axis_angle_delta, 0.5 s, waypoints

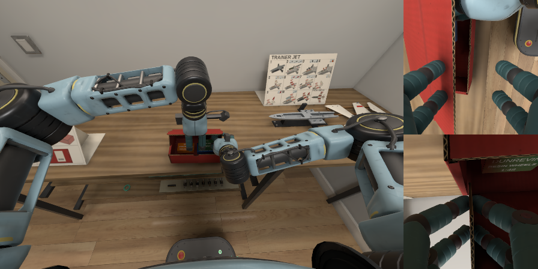R 491 -110 932, 86 -2 -50, 5 100 5, 0, tips 19 -6 130, 19 6 130, -19 6 130, -19 -5 130. L 420 -5 1022, 17 0 -99, -99 1 -17, 50, tips 19 33 131, 19 -34 131, -19 -34 131, -19 32 132. Base. Head -4 48. Camera 132 -6 1366, 66 -4 -75, -7 -100 0

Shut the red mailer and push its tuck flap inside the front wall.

right position: 0.0 0.0 0.0; rotation: 0.90 -0.40 0.18 0.2; gripper: 0.9; thumb: 0.0 -0.9 0.1; index: 0.0 0.8 0.1; middle: 0.0 0.8 0.1; ring: 0.0 -1.0 0.1
left position: 0.0 0.0 -0.1; rotation: -0.27 0.91 -0.31 0.1; gripper: 5.0; thumb: 0.0 0.0 0.0; index: 0.0 0.1 0.1; middle: 0.0 0.2 0.0; ring: 0.0 0.0 0.0
base: 0.0 0.0 0.0
